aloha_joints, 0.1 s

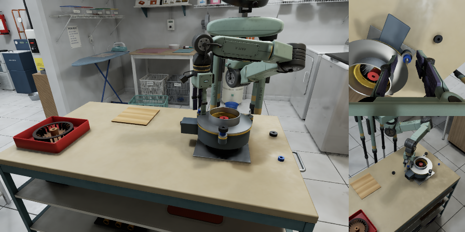R joints -39 113 74 105 63 98 -13, 646 -145 132, 0 0 -100, -85 -53 0, 45. Torso joints 619. Base. Camera 1412 -30 456, -87 -26 -42, -27 96 -3
[-0.681, 1.978, 1.289, 1.824, 1.099, 1.718, -0.220, 0.38, 0.619, 0.000, 0.000, 0.000]

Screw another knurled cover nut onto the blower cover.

[-0.682, 1.997, 1.284, 1.811, 1.081, 1.722, -0.270, 0.38, 0.619, 0.000, 0.000, 0.000]
